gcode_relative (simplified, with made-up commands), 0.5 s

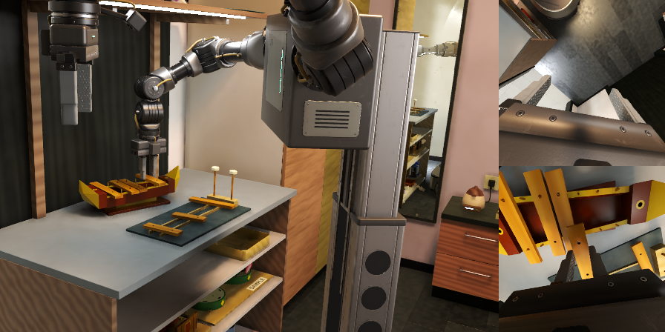R 444 -521 121, 2 -1 -100, -79 -61 -1, 27. L 496 392 467, 0 0 -100, 0 100 0, 110. Base. Camera 351 1194 588, -14 -96 -24, -99 13 5

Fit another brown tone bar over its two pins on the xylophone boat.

T1 G91 G1 X28.0 Y-56.4 Z-13.5 A0.6 B1.0 C-2.3 S1.0
